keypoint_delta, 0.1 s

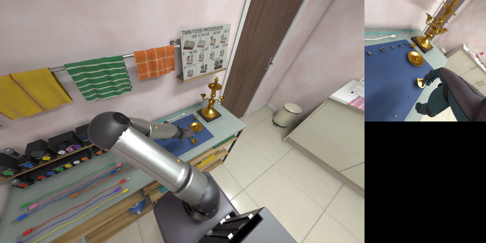R 28 710 488, 2 100 1, 70 -2 71, 54, tips 15 12 124, 23 81 125, 6 82 126, -10 41 66, -21 39 59. Base. Camera 1654, 0 74 68, 100 0 0

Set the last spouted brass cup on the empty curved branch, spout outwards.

R539529522486500513515499490t500500500i500501500m500500500r500500500l500500500 B500500500
